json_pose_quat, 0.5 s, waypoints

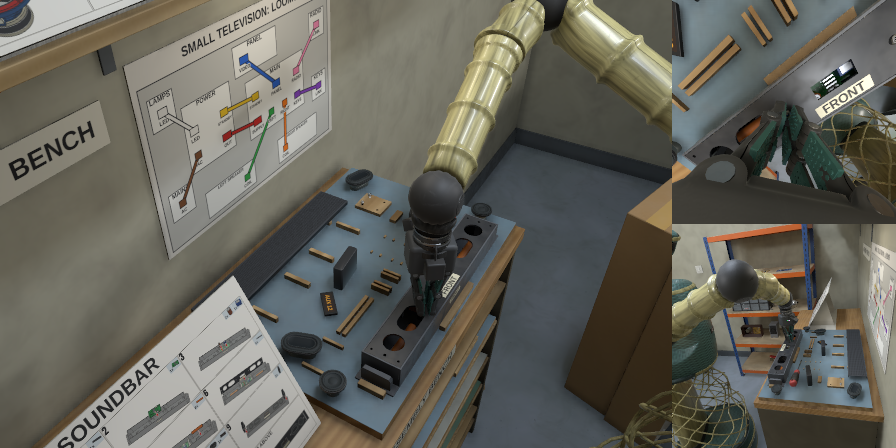R 622 -79 87, 0 0 -100, -96 -26 0, 8. Base. Camera 631 727 897, 15 -77 -62, -98 -18 -1
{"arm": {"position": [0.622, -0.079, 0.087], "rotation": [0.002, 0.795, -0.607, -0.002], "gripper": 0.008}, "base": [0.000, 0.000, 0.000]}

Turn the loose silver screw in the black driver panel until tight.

{"arm": {"position": [0.625, -0.079, 0.087], "rotation": [0.000, 0.710, -0.704, -0.001], "gripper": 0.000}}
